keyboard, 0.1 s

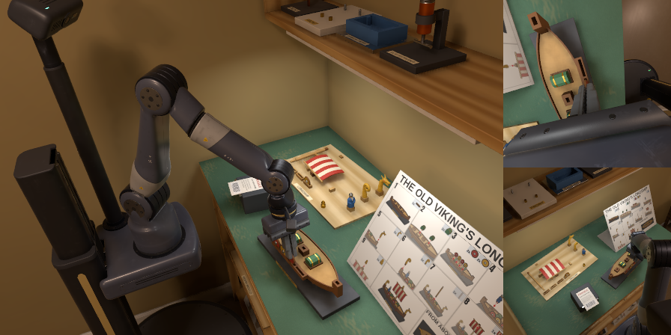R 10 788 759, 6 99 -15, -89 -1 -46, 4. Base. Camera 891, -7 56 83, 99 12 0

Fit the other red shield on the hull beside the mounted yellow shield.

> f3
